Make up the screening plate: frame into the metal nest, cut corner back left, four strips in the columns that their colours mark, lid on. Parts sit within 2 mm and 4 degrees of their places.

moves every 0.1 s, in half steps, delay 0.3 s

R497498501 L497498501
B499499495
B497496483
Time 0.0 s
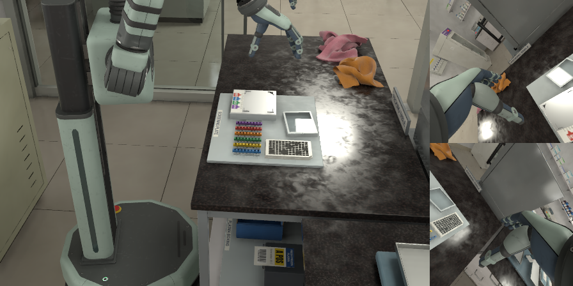C532 R533611522500600500600500507081t513490603i518589604m503590605r489590602e465571562 L543617622500600499400500493081t513510603i518411604m503411605r489410602e469576664

B495493466
L494498498 B493490451
B491488440
R496500499 B489486434
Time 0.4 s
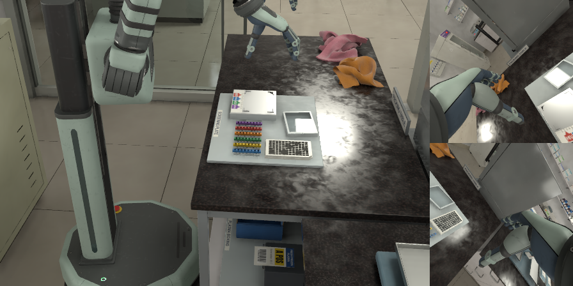C532 R528611516500600500600500502081t513490603i518589604m503590605r489590602e461571558 L543617615500600499400500498081t513510603i518411604m503411605r489410602e470576660

B489486432
B490487435
B491489444
B493491456
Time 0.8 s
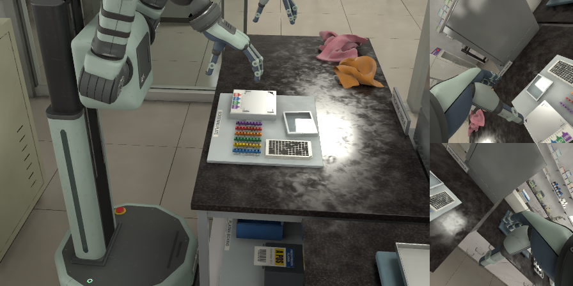C532 R503611490500600501599500483081t513490603i518589604m503590605r489590602e446571545 L537617585500600500402500517081t513510603i518411604m503411605r489410602e474576644

B496494472
B498498488
hold
hold
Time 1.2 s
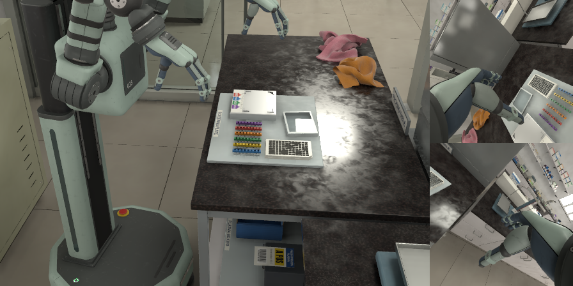C532 R482611475500600501595500470081t513490603i518589604m503590605r489590602e434571538 L529617565500600500405500531081t513510603i518411604m503411605r489410602e475576632

hold
hold
hold
hold
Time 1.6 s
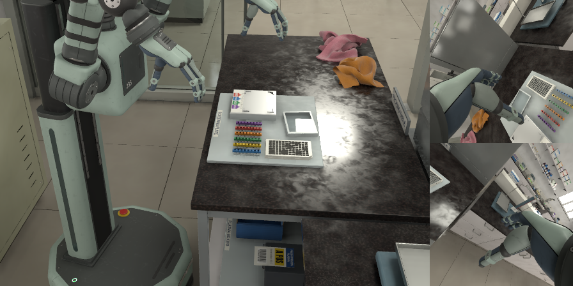C532 R482611476500600500595500469081t513490603i518589604m503590605r489590602e433571538 L529617566500600499405500531081t513510603i518411604m503411605r489410602e475576632

hold
hold
hold
Li501500500r500507501
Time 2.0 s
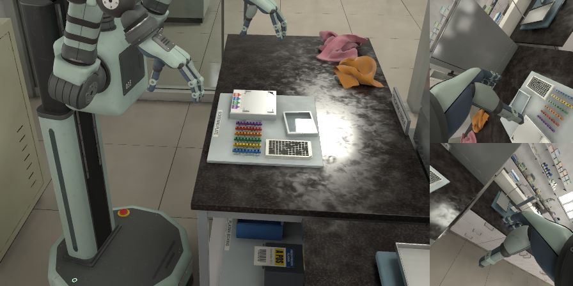C532 R482611476500600501595500469081t513490603i518589604m503590605r489590602e433571538 L529617565500600500405500531081t513510603i518411604m503411605r489410602e475576632

Lm501500500r500532497
Li502500500m502500500r501553476
Lr502547460
Lr501525458
hold
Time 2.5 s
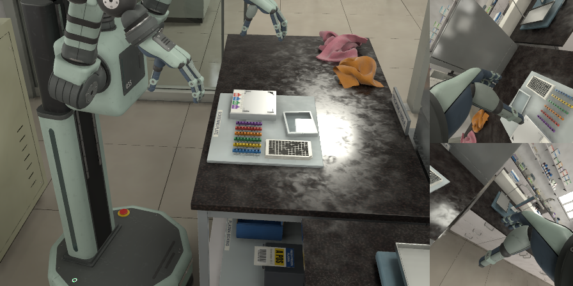C532 R482611476500600501595500469081t513490603i518589604m503590605r489590602e433571538 L529617565500600500405500531081t513510603i519411604m504411605r489430602e475576632

Lr501499491
Lr501499496
L503508499500504500500
L508524495500510500500
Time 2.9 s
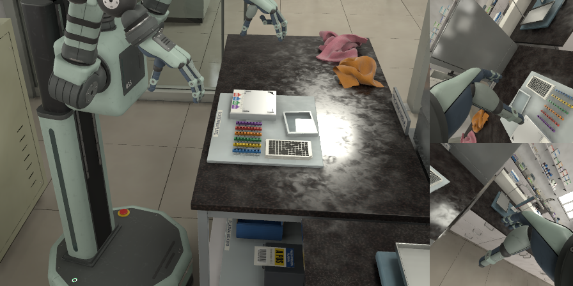C532 R482611476500600501595500469081t513490603i518589604m503590605r489590602e433571538 L529617565500600500405500531081t513511603i520411604m505411605r491467558e475576632

L518544488500520500500
L527564480501532498500
L532576478501542498500
L533578476501548498500
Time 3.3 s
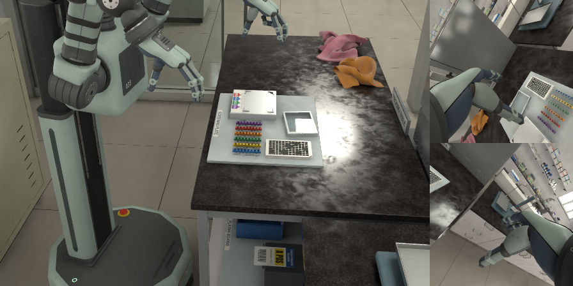C532 R482611476500600501595500469081t513490603i518589604m503590605r489590602e433571538 L530620564500600500407500536081t513511603i520411604m505411605r492466555e479578633

L530574477501552498500
L528574477501556498500
L528574478499558497500
L527574480499558497500
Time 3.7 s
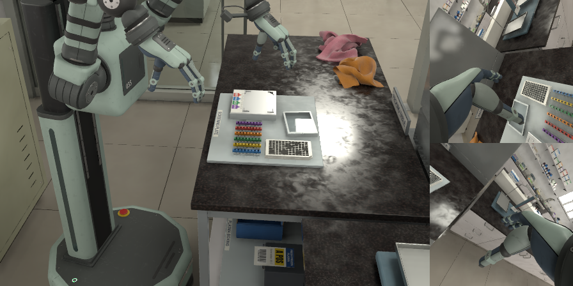C532 R482611476500600501595500469081t513490603i518589604m503590605r489590602e433571538 L537637558501600501423500564081t513511603i520411604m505411605r492466555e491586637

L526574482501556498500
L522576483499556497500
L517582485499554497500
L515584489499550497500
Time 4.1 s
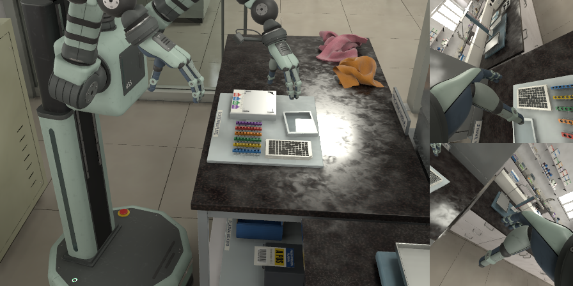C532 R482611476500600501595500469081t513490603i518589604m503590605r489590602e433571538 L544653553503600500456501590081t513511603i520411604m505411605r492466555e501596637

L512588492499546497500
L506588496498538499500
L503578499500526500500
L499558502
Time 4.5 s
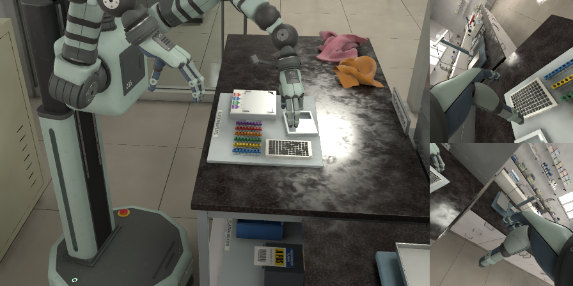C532 R482611476500600501595500469081t513490603i518589604m503590605r489590602e433571538 L548673549504600498498502600081t513511603i520411604m505411605r492466555e508609632

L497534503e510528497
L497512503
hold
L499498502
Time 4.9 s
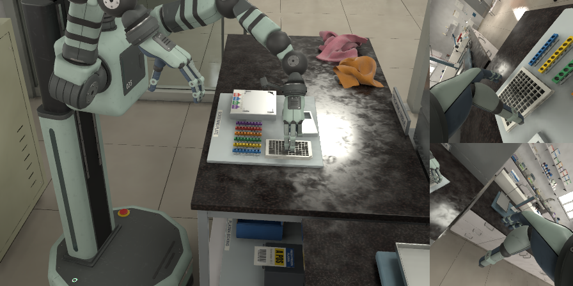C532 R482611476500600501595500469081t513490603i518589604m503590605r489590602e433571538 L548686549504600498510502599081t513511603i520411604m505411605r492466555e511617630

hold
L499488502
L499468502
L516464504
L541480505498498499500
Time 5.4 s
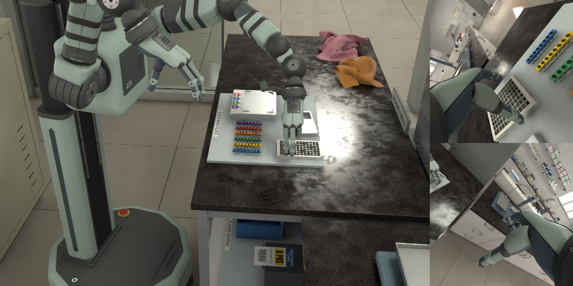C532 R482611476500600501595500469081t513490603i518589604m503590605r489590602e433571538 L549687549504600498509502600081t513511603i520411604m505411605r492466555e511618630

L544506504
L525528503
L506530502
L499514502
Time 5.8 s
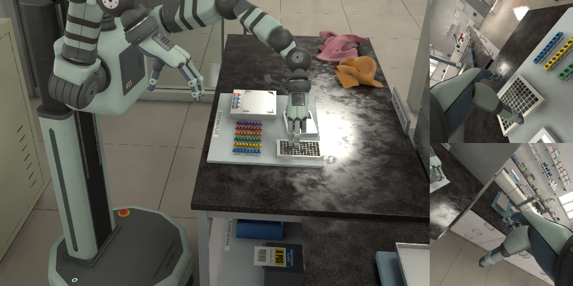C532 R482611476500600501595500469081t513490603i518589604m503590605r489590602e433571538 L554682549504600497508503600081t513511603i520411604m505411605r492466555e511619627

hold
hold
hold
L499500504
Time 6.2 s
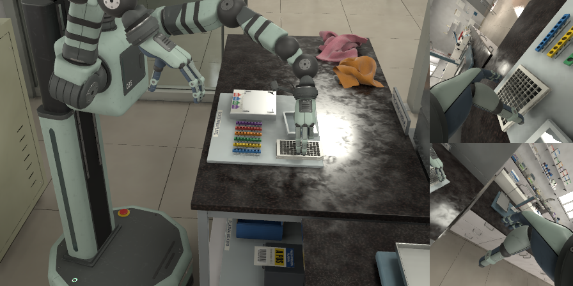C532 R482611476500600501595500469081t513490603i518589604m503590605r489590602e433571538 L556687549504600497508503600081t513511603i520411604m505411605r492466555e511622626

hold
L499504504499500502500
L497508501
L497516501
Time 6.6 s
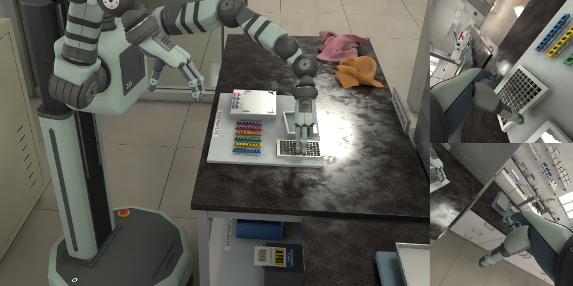C532 R482611476500600501595500469081t513490603i518589604m503590605r489590602e433571538 L556687549504600497508503600081t513511603i520411604m505411605r492466555e511622626

L499520502
L499518504
L499512504
hold
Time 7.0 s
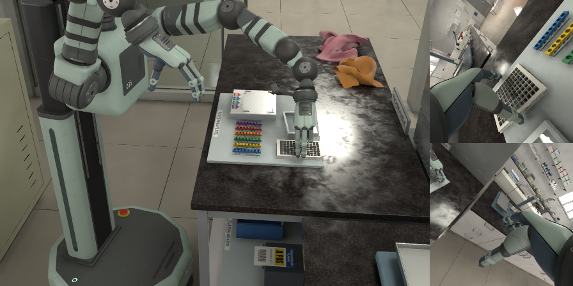C532 R482611476500600501595500469081t513490603i518589604m503590605r489590602e433571538 L556690549503600497508503600081t513511603i520411604m505411605r492466555e512624626

hold
L497500501
hold
hold
hold
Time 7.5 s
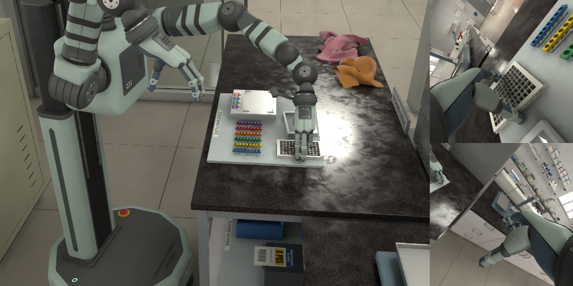C532 R482611476500600501595500469081t513490603i518589604m503590605r489590602e433571538 L556692549504600497508503600081t513511603i520411604m505411605r492466555e512625626

L497500503
L496500505m500499500
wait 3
Lt500497501i500506501m500504500
Lt500493501i500508501m500507500
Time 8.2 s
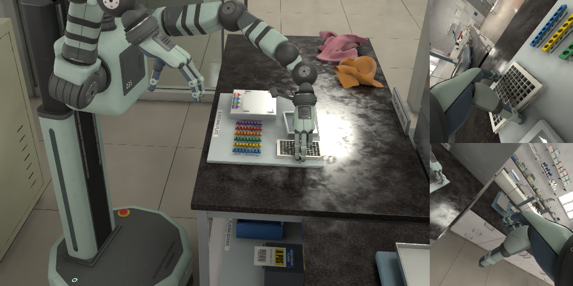C532 R482611476500600501595500469081t513490603i518589604m503590605r489590602e433571538 L556692549504600497508503600081t512511603i520411604m505410605r492466555e512624626

Lt500490501m500511500
Lt501500500i500501501m500507501
Lt501497501i500504501m500500501
Lt501496502r500500498
Lt500492502i500508500m500502500
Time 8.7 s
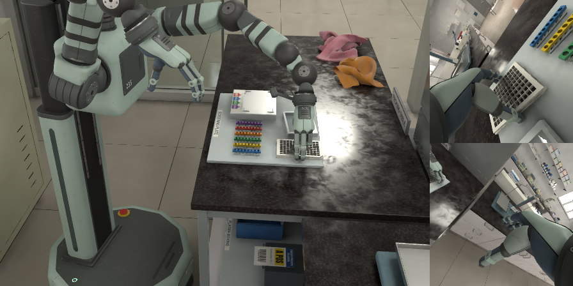C532 R482611476500600501595500469081t513490603i518589604m503590605r489590602e433571538 L556692549504600497508503600081t512509603i520415605m505415605r492466555e512624626

Li500506501r500500497
hold
Lr500500498
Lr500499498
hold
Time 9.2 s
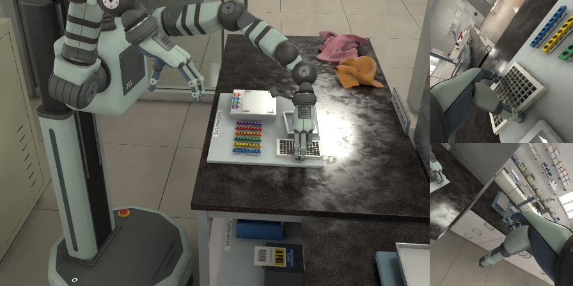C532 R482611476500600501595500469081t513490603i518589604m503590605r489590602e433571538 L556692549503600497508503600081t512509604i520416605m505415605r492466552e512624626

L499490504
L499470504
L494452515498490499500
L487440534498474499500
L479450554497460501500
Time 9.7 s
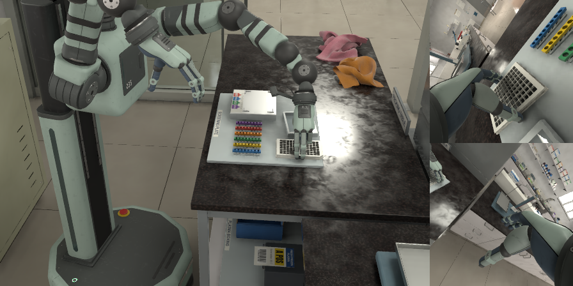C532 R482611476500600501595500469081t513490603i518589604m503590605r489590602e433571538 L556689550503600497508503600079t512508604i520417605m505416605r492465550e512623627

L472472568497452501500e496460593
L469490574497448501500
L470498572499444502500
L472500568499442502500
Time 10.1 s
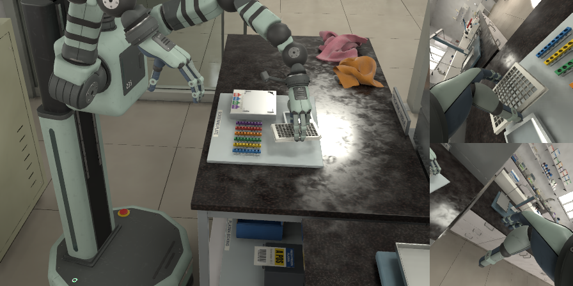C532 R482611476500600501595500469081t513490603i518589604m503590605r489590602e433571538 L552680560504600496482504598079t512508604i520417605m505416605r492465550e511612643

L471500564498442499500
L471500564498444499500
L473500565500444500500
L475500565500442500500e487482512
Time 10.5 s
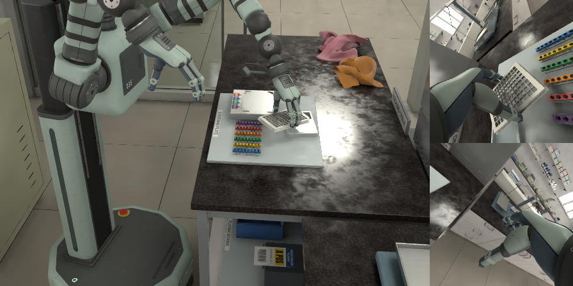C532 R482611476500600501595500469081t513490603i518589604m503590605r489590602e433571538 L547680574505600497442506581079t512508604i520417605m505416605r492465550e507606658

L474500567498442499500
L472500568498442499500
L470498572501444498500
L469498576501448498500
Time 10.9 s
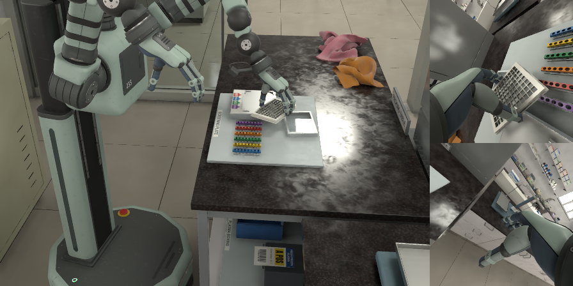C532 R482611476500600501595500469081t513490603i518589604m503590605r489590602e433571538 L541680589506600498414506550079t512508604i520417605m505416605r492465550e504602662

L467502580500456500500t501494502i499506500m501502500
L472508568500470500500
L479516548500486500500
L488514525
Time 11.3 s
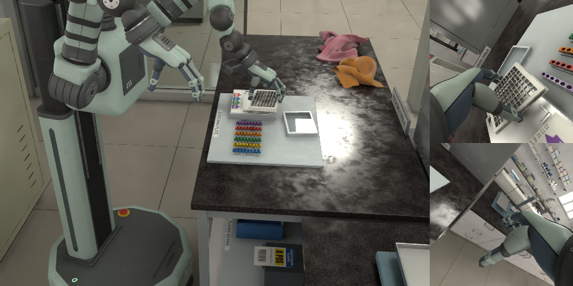C532 R482611476500600501595500469081t513490603i518589604m503590605r489590602e433571538 L535680605507600500401507515079t512508604i520417605m505416605r492465550e500596662

L494508510
hold
hold
hold
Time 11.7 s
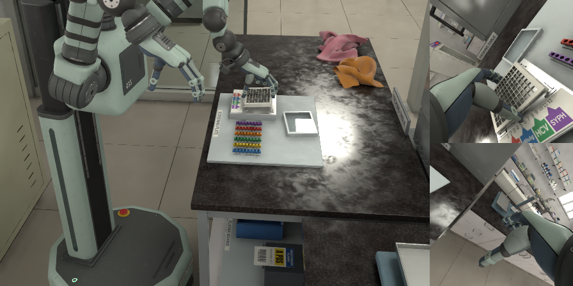C532 R482611476500600500595500469081t513490603i518589604m503590605r489590602e433571538 L533683612507600500401507509079t512508604i520418605m506417605r492465550e500597665

hold
hold
L501498498
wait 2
L497498501
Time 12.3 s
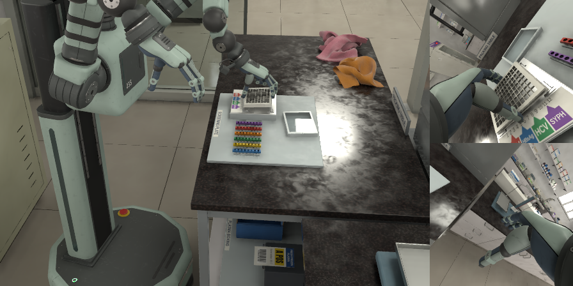C532 R482611476500600501595500469081t513490603i518589604m503590605r489590602e433571538 L533683612507600500401507509079t512508604i520418605m506417605r492465550e500597664

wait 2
L501500498503498497500
L501502496506496496500
L501506496505498498500
L500506500
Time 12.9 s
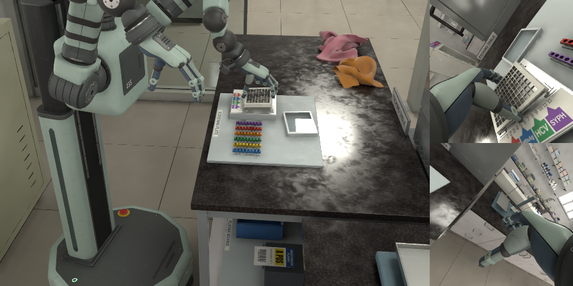C532 R482611476500600500595500469081t513490603i518589604m503590605r489590602e433571538 L533683611508600501401508509079t512508604i520418605m506417605r492465550e500596663

L499504504503500499500
L496502505
L495500502503500499500e494490487
L494500500502500501500e492488486
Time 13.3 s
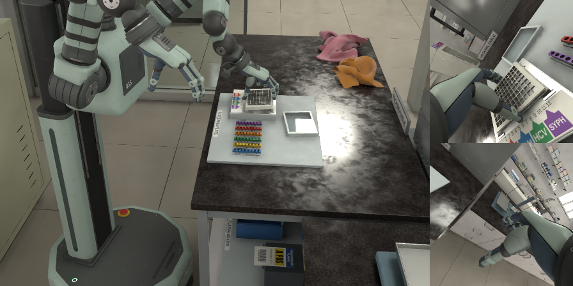C532 R482611476500600501595500469081t513490603i518589604m503590605r489590602e433571538 L533684611509599504401509508079t512508604i520418605m506417605r492465550e500596659

L496500500502500505500e496494499
L500502500501500509500e501502509
L502504501500500511500
L502504501500500511500
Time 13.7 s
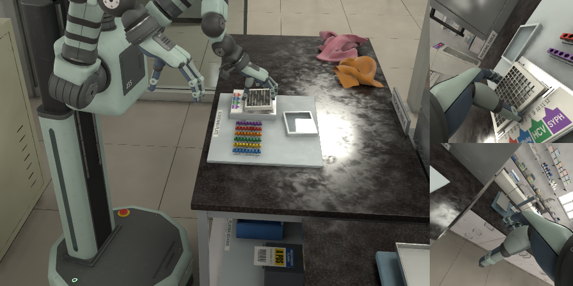C532 R482611476500600501595500469081t513490603i518589604m503590605r489590602e433571538 L533685611508599506401507508079t512508604i520417604m506416605r492465550e499594658

Lt501495501m499501500
hold
hold
hold
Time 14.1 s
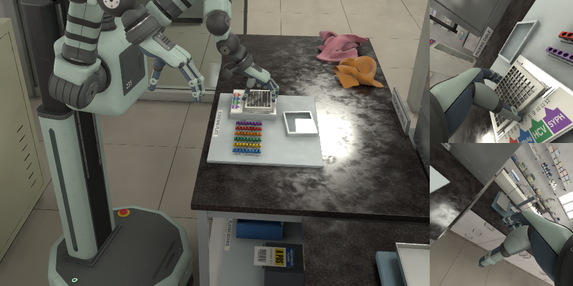C532 R482611476500600501595500469081t513490603i518589604m503590605r489590602e433571538 L533686611501600506400501508079t513508604i520417604m506416605r492465550e500595660

Lt500496501i500504501
Lt500499500i500501500
Lt500501500i500499500m500499500
hold
Lt500501500i500499500m500498500
Li500499500m500498500
Lt500503499i500497500m500496500
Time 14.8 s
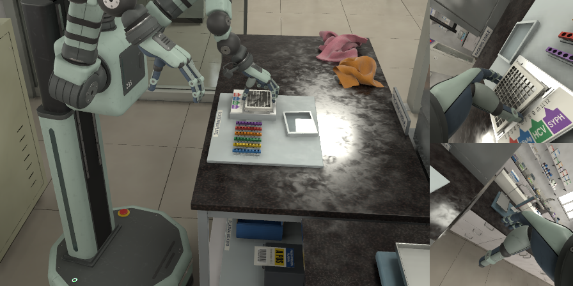C532 R482611476500600501595500469081t513490603i518589604m503590605r489590602e433571538 L533686611501600506400501508081t513510603i520416604m505416605r492465550e500595660

Lt500502499i500494499m500495500r500501502
Lt500501500r500501503
Li500498500m500498500r500501504
hold
Lt500499500r500500502
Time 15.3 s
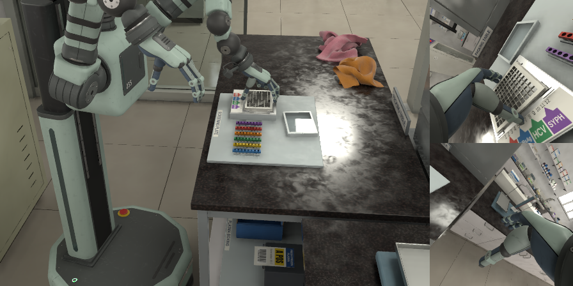C532 R482611476500600501595500469081t513490603i518589604m503590605r489590602e433571538 L533686611501600506400501508081t513512603i520411604m505410605r492466552e500595660

hold
hold
hold
hold
hold
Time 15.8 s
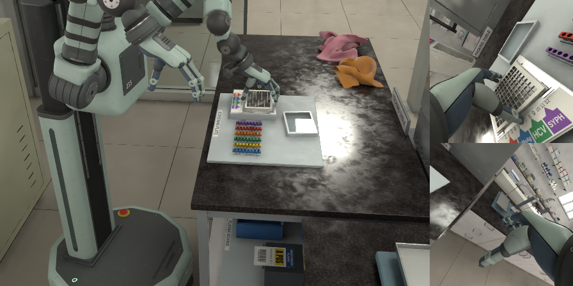C532 R482611476500600501595500469081t513490603i518589604m503590605r489590602e433571538 L533686611501600506400501508081t513510603i520411604m505410605r492466555e500595660

hold
L499496502
L498484499
L495470492
L487464467498500499500
L483468440496500499500
L480480419496500500500
L476492412494500500500
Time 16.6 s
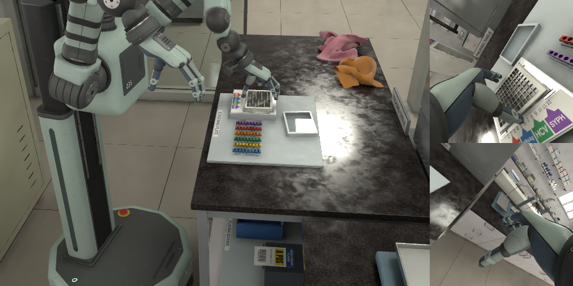C532 R482611476500600500595500469081t513490603i518589604m503590605r489590602e433571538 L533682609501600506400501508081t512510603i520411604m505410605r492466555e497592658

L474498411494502500500
L475502413494502500500e500508423
L478516423494500498500e503518424
L481530437496500499500
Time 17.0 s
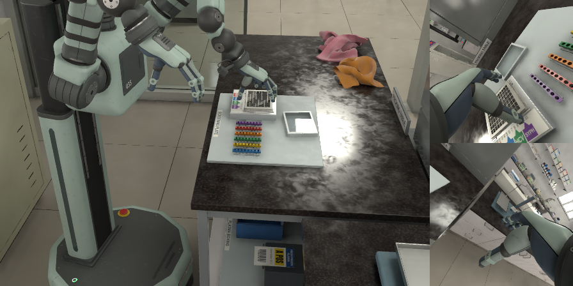C532 R482611476500600501595500469081t513490603i518589604m503590605r489590602e433571538 L528678592501600502400501509081t512510603i520411604m505410605r492466555e496590642

L489534462
L495530485
L499518502
hold
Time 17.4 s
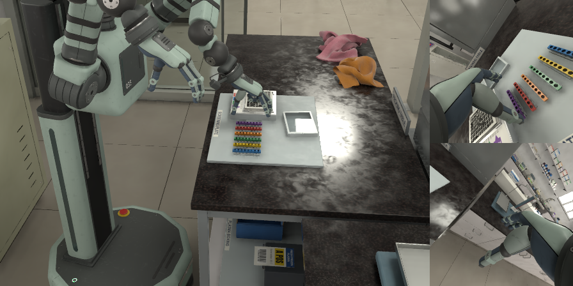C532 R482611476500600501595500469081t513490603i518589604m503590605r489590602e433571538 L523683576502600500400502509081t512510603i520411604m505410605r492466555e496594628

hold
hold
hold
hold
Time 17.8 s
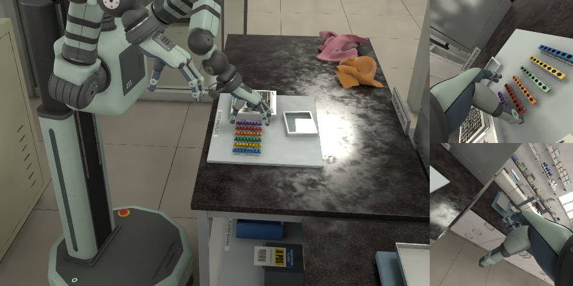C532 R482611476500600501595500469081t513490603i518589604m503590605r489590602e433571538 L523686575502600499400502509081t512510603i520411604m505410605r492466555e497595626

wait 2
Li499500500m500503500
Li497500500m499517498
Li495500500m499540486
Li494500500m500548466
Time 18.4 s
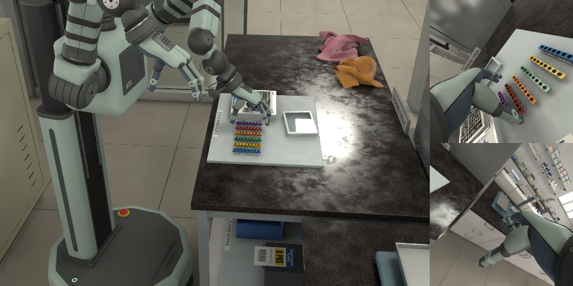C532 R482611476500600501595500469081t513490603i518589604m503590605r489590602e433571538 L523686575502600499400502509081t512510603i520411604m505410605r492466555e497595627

Lm501535461
Lm501515471
hold
hold
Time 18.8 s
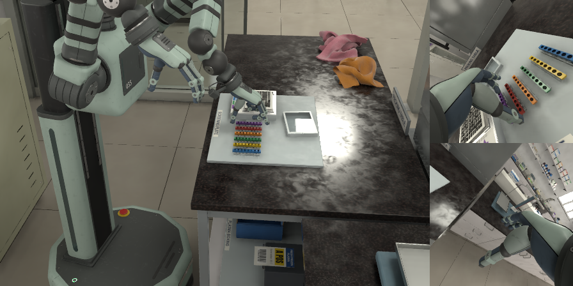C532 R482611476500600501595500469081t513490603i518589604m503590605r489590602e433571538 L523686575502600499400502509062t513510603i514412604m504460576r492466555e497595627

hold
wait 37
L496512500
L493526502497500501500
L495524502
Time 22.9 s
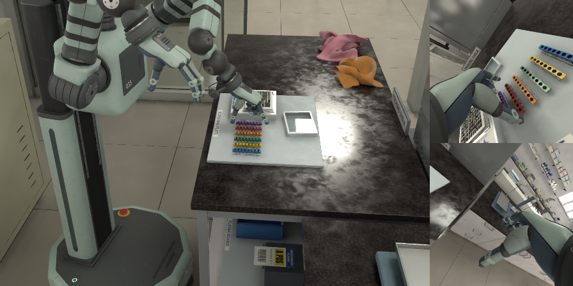C532 R482611476500600501595500469081t513490603i518589604m503590605r489590602e433571538 L523686575502600499400502509060t513510603i513412604m505464563r492466555e497595627

L499514502
L499506502
hold
hold
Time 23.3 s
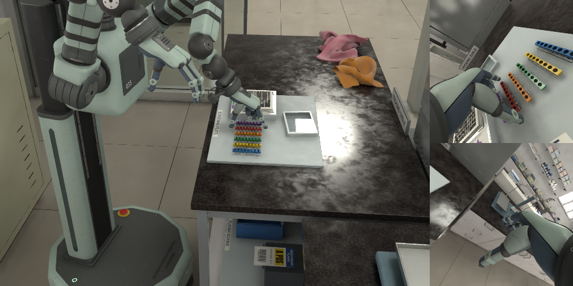C532 R482611476500600501595500469081t513490603i518589604m503590605r489590602e433571538 L523690575501600498400501509060t513510603i513412604m505464563r492466555e498597625

hold
hold
L499498504
hold
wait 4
